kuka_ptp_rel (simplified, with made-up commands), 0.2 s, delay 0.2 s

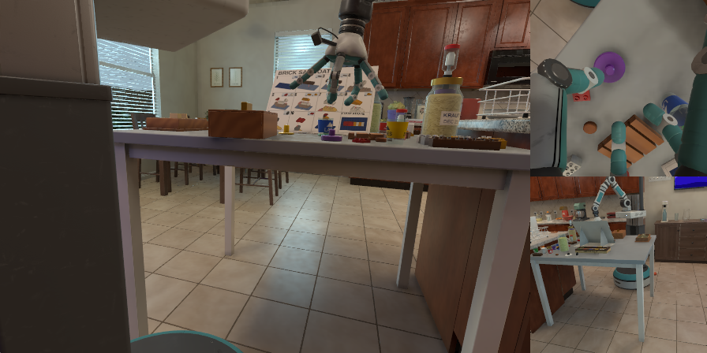R joints 6 29 118 8 39 -39, 495 -24 950, -9 10 -99, 90 43 -4, 60, tips 0 -38 146, 111 -36 131, 22 30 147, -23 31 146, -113 -36 129. Torso joints 760. Base. Camera -91 -486 888, 60 77 -21, 79 -61 3

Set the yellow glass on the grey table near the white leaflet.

PTP_REL {A1 4.59, A2 4.46, A3 -6.82, A4 -0.41, A5 2.98, A6 -3.59}
GRIP(59.5)
